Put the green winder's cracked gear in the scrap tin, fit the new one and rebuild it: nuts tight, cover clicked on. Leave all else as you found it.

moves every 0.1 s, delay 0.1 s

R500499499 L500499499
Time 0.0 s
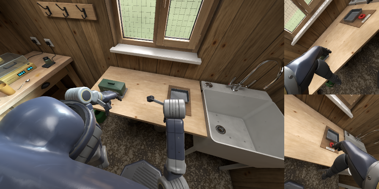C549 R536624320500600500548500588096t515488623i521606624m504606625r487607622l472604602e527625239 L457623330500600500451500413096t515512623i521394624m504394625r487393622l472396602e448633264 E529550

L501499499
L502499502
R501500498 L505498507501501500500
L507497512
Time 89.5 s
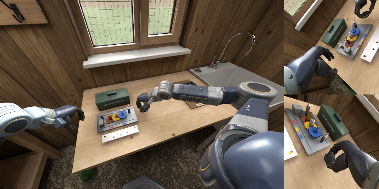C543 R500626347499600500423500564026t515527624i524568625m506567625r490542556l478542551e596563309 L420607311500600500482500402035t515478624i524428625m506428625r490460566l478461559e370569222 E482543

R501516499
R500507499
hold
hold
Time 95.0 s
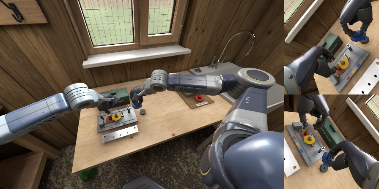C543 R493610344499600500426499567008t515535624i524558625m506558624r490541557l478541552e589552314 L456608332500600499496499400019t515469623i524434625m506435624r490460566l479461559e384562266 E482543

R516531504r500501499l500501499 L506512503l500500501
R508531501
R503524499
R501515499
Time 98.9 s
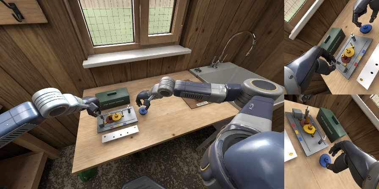C543 R500619347499600500424499565032t515522624i524571625m506568625r490541561l478540554e596559309 L440606324500600500486500401004t514464624i525445626m506445625r490459558l479460552e375565248 E482543

R475474492500503500500r500498504l500500502e478482517 L470528483500506500500e494521459
R459489487500507500500t500501500e462487528 L480532489e498520472
R452498485500508500500e452491531 L488534494500501500500i498507498r500498499e501518483
R451502485500507500500r500501501l500500501e448495528 L494533496
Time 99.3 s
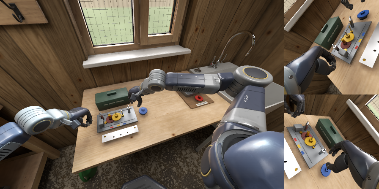C543 R486608343500600500428500569030t515524624i524569625m506569625r490539565l478540558e587551316 L425621317500600500477500403004t514464624i525445626m506445625r490459557l478459551e371574230 E482543

R452502485500507500500r500501501e445498524 L498526498
R454503485500507500500e444500519 L500516499
R462507487501505500500e453503513 L501507499
R474510490501504500500l501499501e467506508
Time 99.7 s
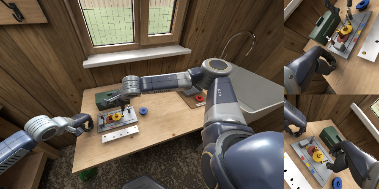C543 R465609336500600500436500577030t515524624i524569625m506569625r490540566l478540559e564550326 L424631316500600500477500403004t514464624i524445626m506445625r490457556l478459551e373580226 E482543

R488507495e482503503
Re496502501
R501499499
hold
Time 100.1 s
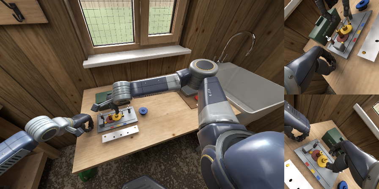C543 R460612335500600501438500578030t515524624i524569625m506569625r490540566l479539560e554551329 L424631316500600500477500403004t514465624i524445626m506445625r490457556l478459551e373581226 E482543

hold
hold
Lt503491498
hold
hold
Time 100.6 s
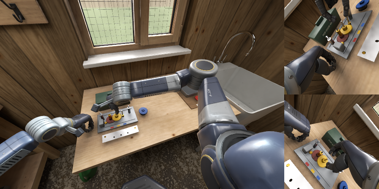C543 R460612334500600501438500578030t515524624i524569625m506569625r490540566l479539560e554551329 L424631316500600500477500403004t514465624i524445626m506445625r490457556l478459551e373581226 E482543

hold
R501515500
R501529500
R501529499e499515502
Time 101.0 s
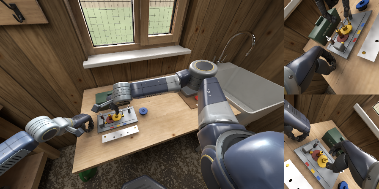C543 R460615335500600500438500578030t515524624i524569625m506569625r490540566l479539560e554553329 L424631316500600500477500403004t515465625i524445626m506445625r490457556l478459551e373581226 E482543

R501521499t500504500i500497500m500496500e499510501
R501512499500500500500t500511500i500489500m500488500e498506500
R501504499t500511500i500489500
Rt500502500i500499500m500499500
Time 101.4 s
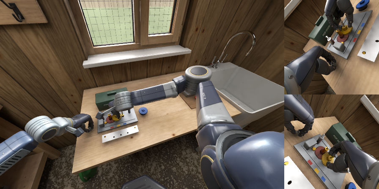C543 R460624334500600500438500578022t515528624i524566625m506565625r490540566l479539560e553557329 L424630316500600501477501403004t515465625i524445626m506446625r490457556l478459551e373580226 E482543

R501499500t501507498i499497499m500498499r500500499l500500498
Rt501512496i499495498m500496497r500500497l500500497
Rt502515496i499492498m500493497l501500497
R501497500r500500497l501501497 Lt501493498i499506498m500502499
